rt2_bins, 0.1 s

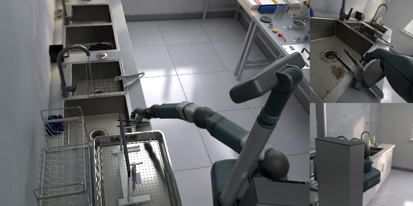R 573 575 17, -12 27 -96, 91 42 1, 66, tips 15 6 125, 24 87 125, 7 87 125. Base. Camera -599 477 1376, 71 -1 -71, 6 -100 7

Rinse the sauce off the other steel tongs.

0 128 128 128 128 128 128 79 128 128 128 128 128 128 128 128 128 128 128 128
